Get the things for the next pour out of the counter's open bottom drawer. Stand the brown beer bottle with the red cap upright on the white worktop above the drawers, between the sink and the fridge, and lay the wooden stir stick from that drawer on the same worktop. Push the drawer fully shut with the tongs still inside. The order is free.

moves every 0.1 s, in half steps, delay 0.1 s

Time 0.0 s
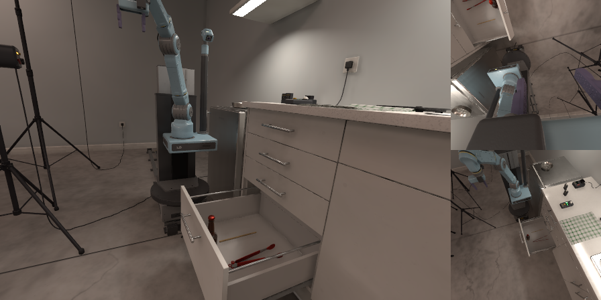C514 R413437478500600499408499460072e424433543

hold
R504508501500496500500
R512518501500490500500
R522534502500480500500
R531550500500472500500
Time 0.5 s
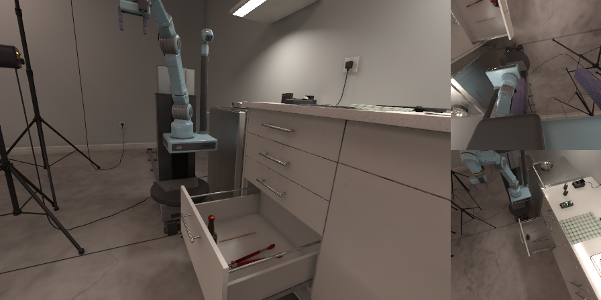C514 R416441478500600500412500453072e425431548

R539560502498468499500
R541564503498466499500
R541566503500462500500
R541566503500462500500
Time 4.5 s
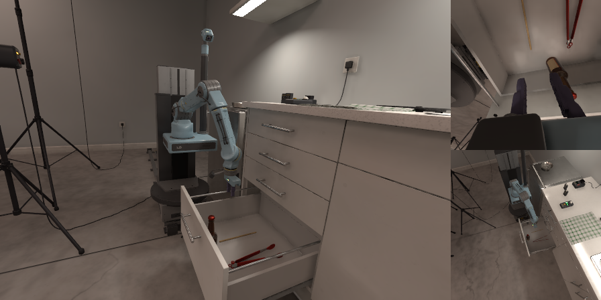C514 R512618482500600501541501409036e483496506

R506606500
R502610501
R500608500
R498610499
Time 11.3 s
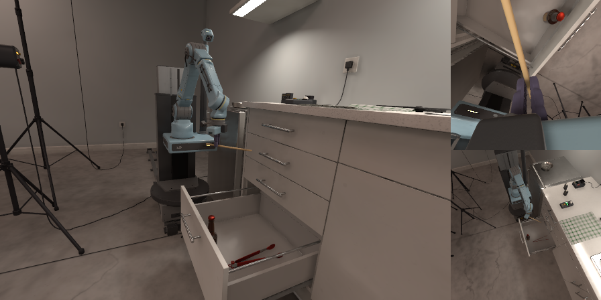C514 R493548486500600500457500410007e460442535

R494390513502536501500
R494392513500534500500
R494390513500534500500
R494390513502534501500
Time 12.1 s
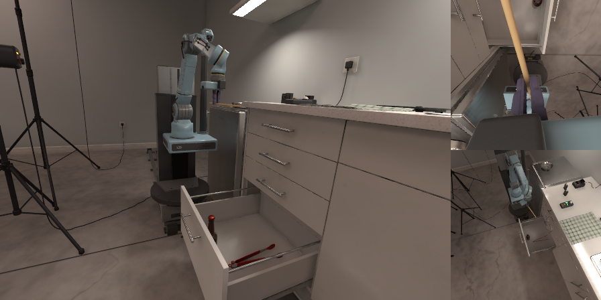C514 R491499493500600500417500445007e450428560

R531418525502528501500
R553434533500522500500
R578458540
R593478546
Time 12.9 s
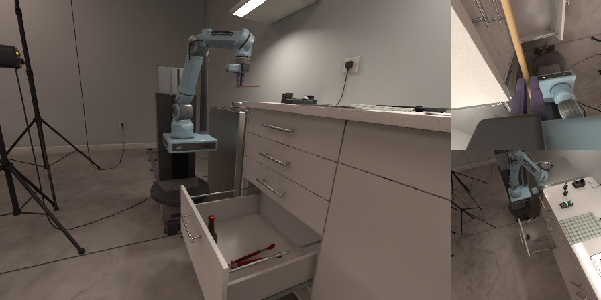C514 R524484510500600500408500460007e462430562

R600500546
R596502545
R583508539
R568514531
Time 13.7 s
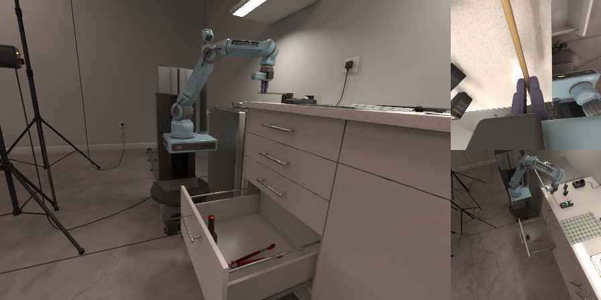C514 R552492522500600500409500459007e480439559

R500536500
R498528499
R498516499
hold
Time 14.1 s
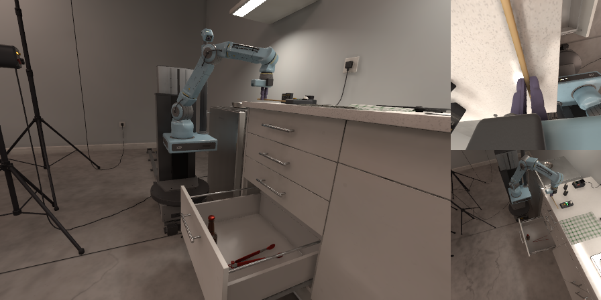C514 R552498522500600500409500460007e480439559

hold
hold
R500502500
R500506500
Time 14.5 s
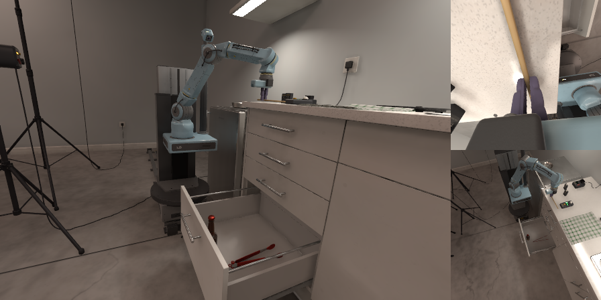C514 R552498522500600500409500459007e480439559

R500510500
R500510500
R500510500
R500510500
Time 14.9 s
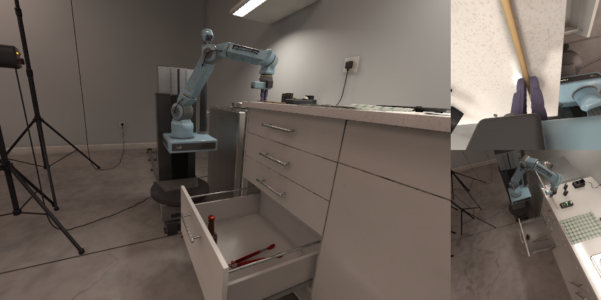C514 R552500522500600500409500460007e480439559

R500500500
hold
hold
hold
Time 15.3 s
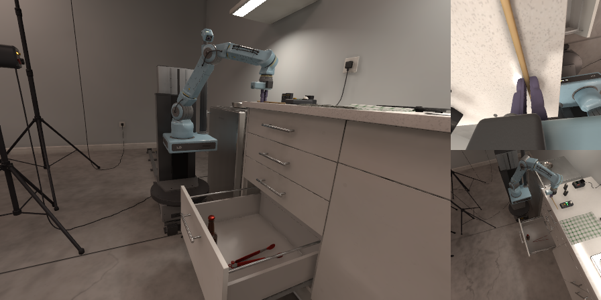C514 R552500522500600500409500460007e480439559

hold
hold
R500500500500500500519
hold
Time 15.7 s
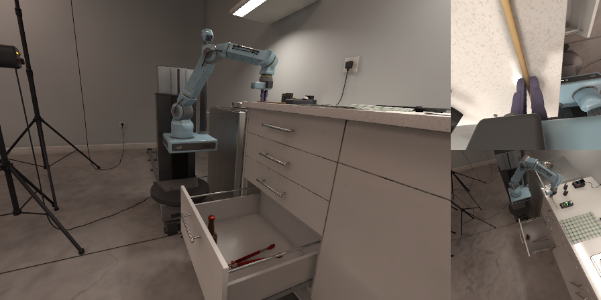C514 R552500522500600500409500460010e480439559

hold
hold
hold
hold
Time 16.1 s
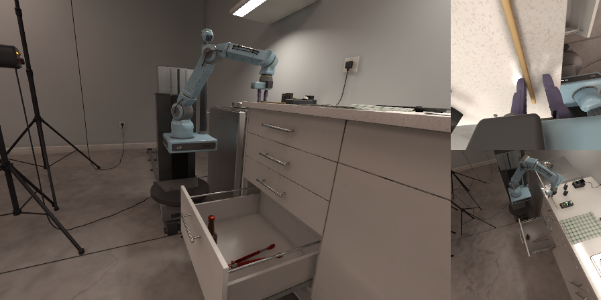C514 R552500522500600500409500460026e480439559

R502482501
R502462501
R496444499
R487440494500502500500
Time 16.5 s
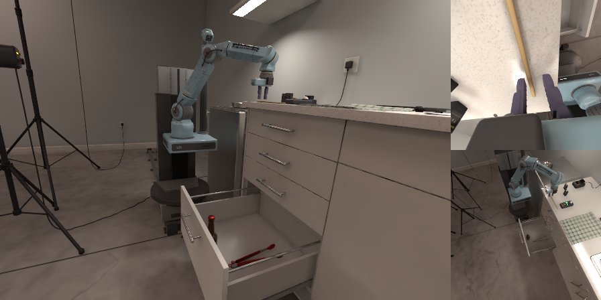C514 R552493522500600500409500459026e480439560

R462452481496510501500
R432472467493518502500
R412488457493520502500
R403498453491522504500
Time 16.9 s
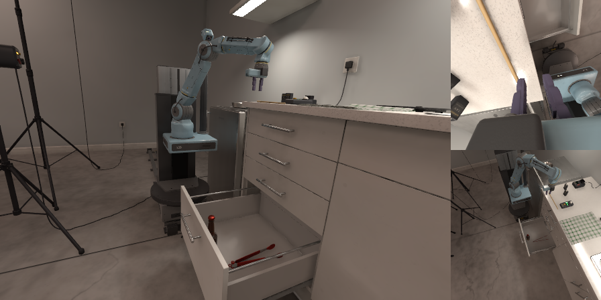C514 R538486516499600496405498470026e471433562

R401504452491522504500
R401504452491522504500
R403504453491522504500
R403504453491522504526
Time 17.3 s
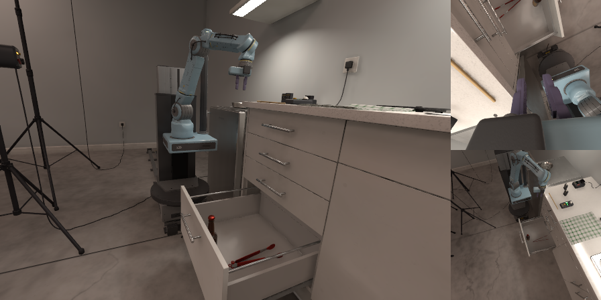C514 R516487506495599490401494487026e459428565

R404512449491524504500
R409524446489526503500
R422544444489528503500
R439560444489530503500
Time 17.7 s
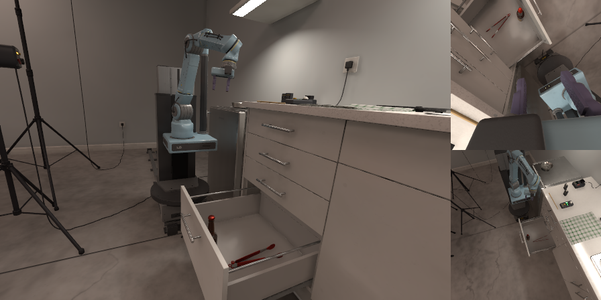C514 R496492495491598483401492507052e453426566

R463578444489528503500
R485590448489526503500
R502598453489526503500
R511598459489524503500
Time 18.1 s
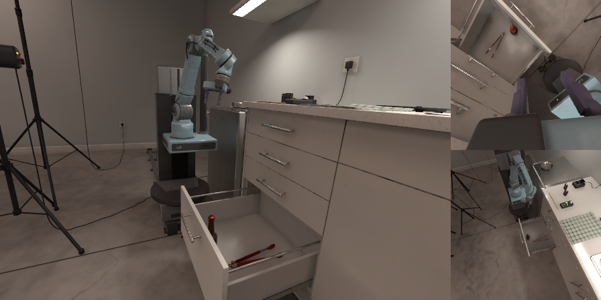C514 R492511483484596478404491528052e459431557

R517600459491522504500
R519600460491522504500
R519598462491522504500
R519598462491522502500
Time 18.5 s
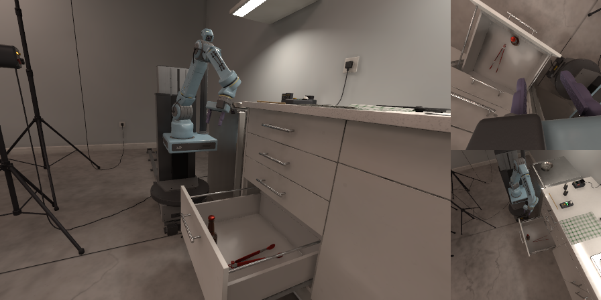C514 R495533474477594475411490544052e473441546

R517598461489522501500
R515598461489522503500
R519598462491522504500
R519598462491520502500
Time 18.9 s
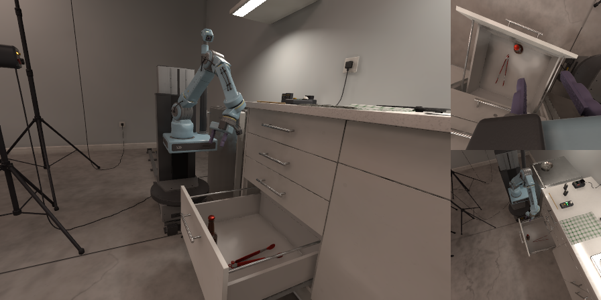C514 R499555465471592473420492560052e487456536

R517600461491520502500
R516598463491522502500
R516600463491522502500
R514600462491520502500
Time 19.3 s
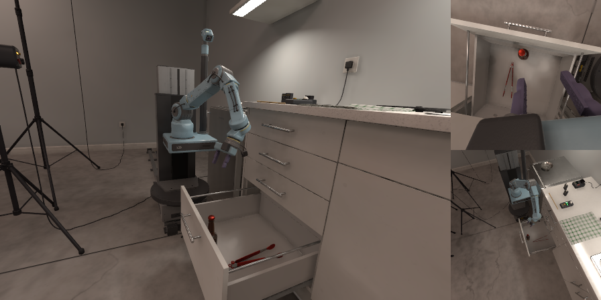C514 R502577457465589472431495572052e498477528

R509598465491518502500
R508600469491518502500
R505604472493516502500
R500602475496512501500e502602469
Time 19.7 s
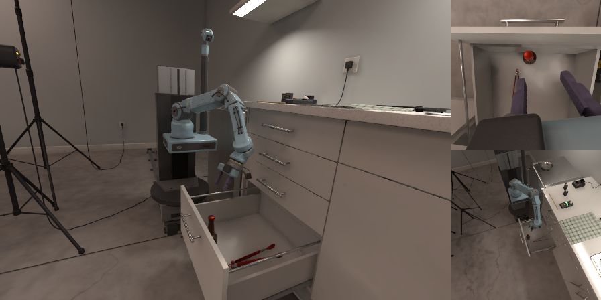C514 R504599450459587472442499581052e504501522

R497592481
R496578484498502499500
R496554491
R495532495
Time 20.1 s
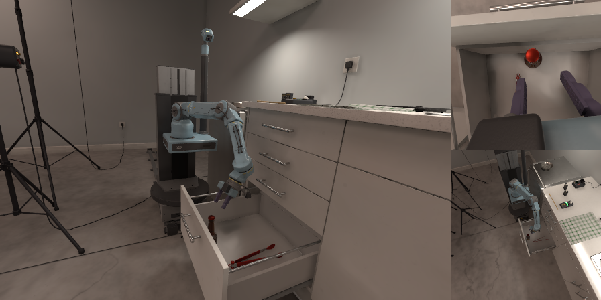C514 R503616446458587473445500583052e503518517

R497514497
hold
hold
R496512499
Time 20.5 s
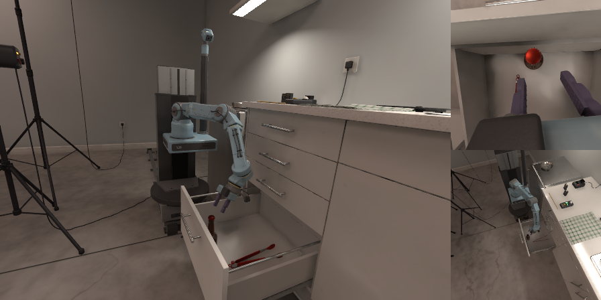C514 R503618446458587472445500583052e502519517

R491528495
R482542489
R479548486
R479548486
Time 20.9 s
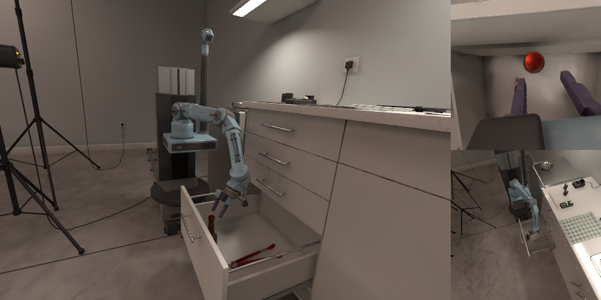C514 R499626444458587473445500583052e500527514

R479546486
R481540487
R486532490
R488524492
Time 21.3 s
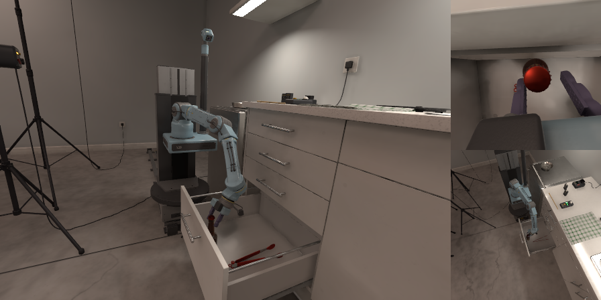C514 R495635441458587473445500583052e496536512

R491518495
R494510498
hold
hold
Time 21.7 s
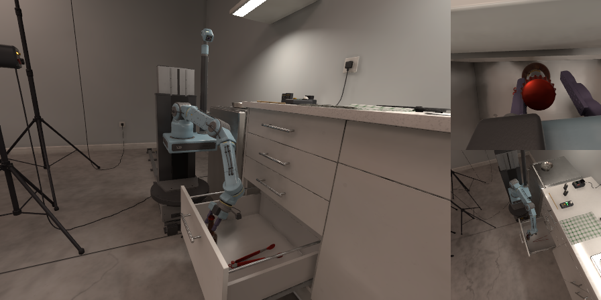C514 R494637440458587472445500583052e495538512

R502500501500500500460
R502500501500500500460
R500500500500500500460
R500500500500500500462
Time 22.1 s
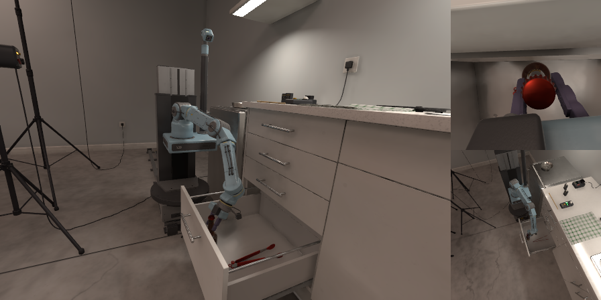C514 R494637441458587472445500583030e495539512

hold
hold
hold
hold
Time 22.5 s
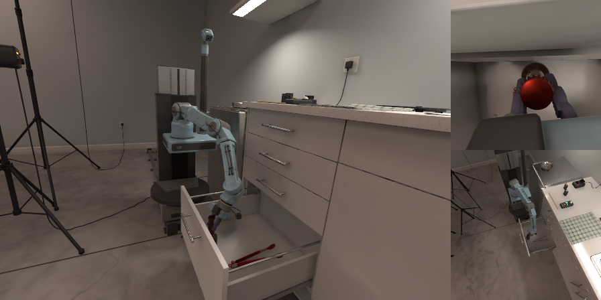C514 R494637441458587472445500583030e495539512

R501480498
R501460498
R501436498
R502422501
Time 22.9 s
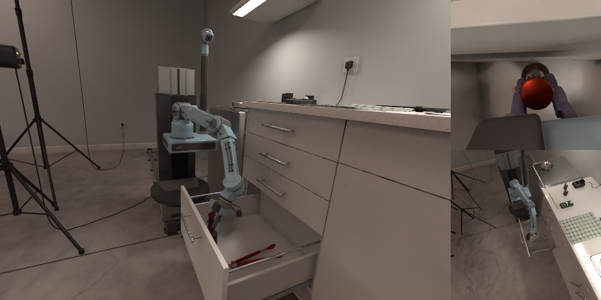C514 R494630440459587473445500583030e497531512

R502412501
R500412500
R500402500
R503392505500498500500e499404512
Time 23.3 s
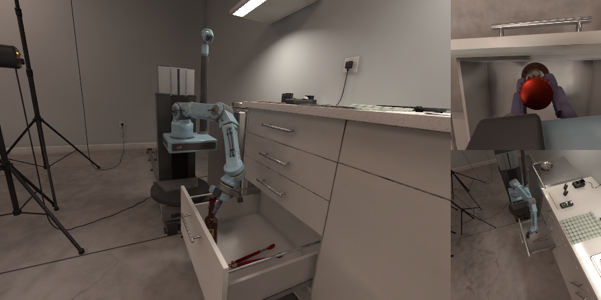C514 R494611441459587473445500583030e498513514

R505388512500492500500e497396520
R508386517500484500500e498392531
R510392523500476500500e496394538
R511390528498468499500e490390545
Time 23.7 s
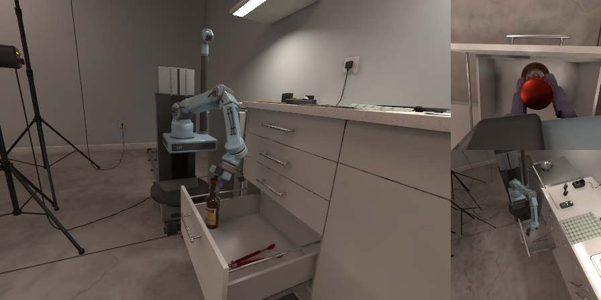C514 R495587444462587468435500576030e497490520

R513392535500466500500e484392550
R512396539499466502500e480398552
R514396541499464502500
R516396542500464500500
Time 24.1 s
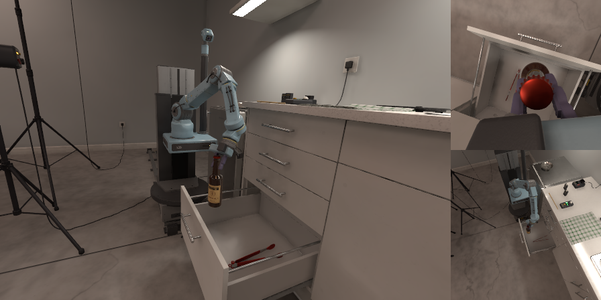C514 R498565453472587459417500556030e493467531

R516396542500464500500
R516396542500464500500
R514396541500464500500
R514396541498464499500
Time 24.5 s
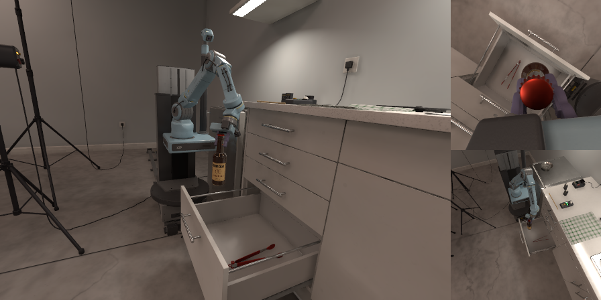C514 R502542462485587453405500531030e482448543

R516398542498464499500
R516398542500462500500
R514398541500462500500
R516396542498464499500
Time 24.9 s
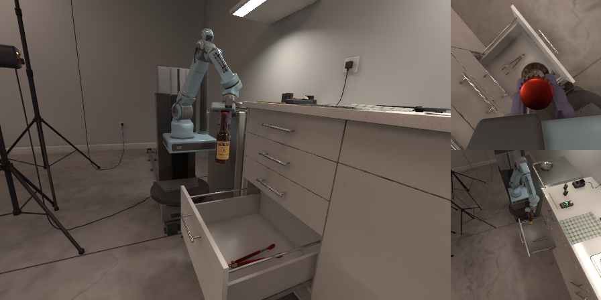C514 R505521471498587451400500503030e467435554

R517394544499464498500
R517396544501462498500
R516398542500462500500
R516396542498462499500
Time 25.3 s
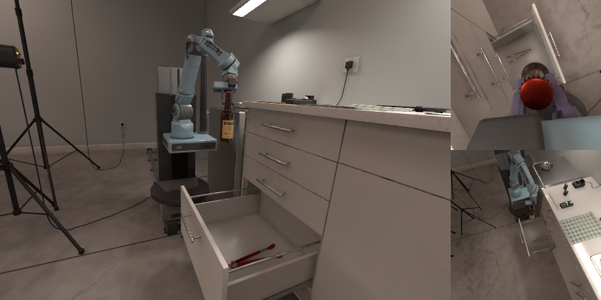C514 R508498481512587453403500474030e454427564

R516396542499464498500
R516396542499464498500
R517396544498462499500
R515396543498462499500
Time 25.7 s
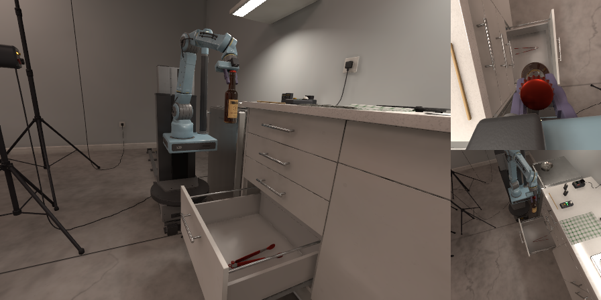C514 R512476491525587458414500448030e445424573

R517398544498462499500
R519400545499464498500
R529410545501464498500
R539424546500466500500
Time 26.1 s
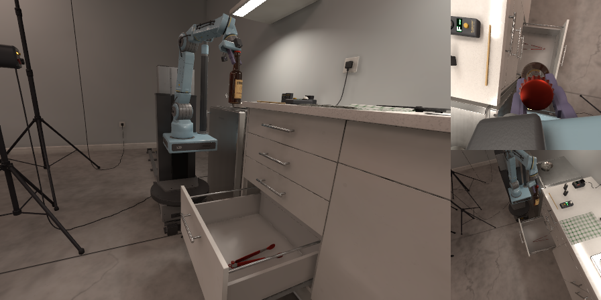C514 R516455501536587466432500427030e443423576

R560440547498476499500
R577452552499488498500
R592472552
R597488549
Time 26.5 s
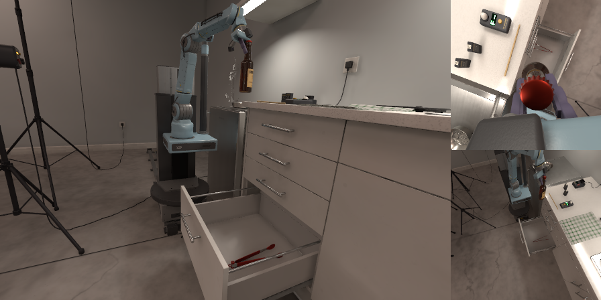C514 R532445511540587471441500419030e449424573

R603496549
R601498548
R600500546
R597500547
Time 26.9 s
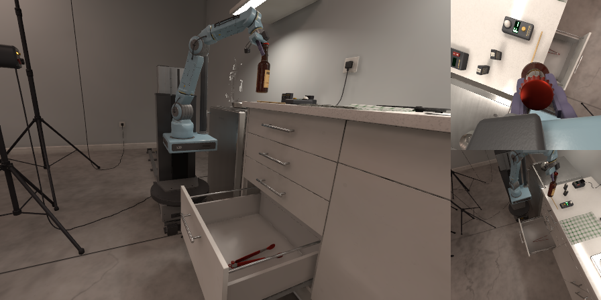C514 R554445521540587471441500420030e465429568

R585504540
R568508533
R544522520
R524532513
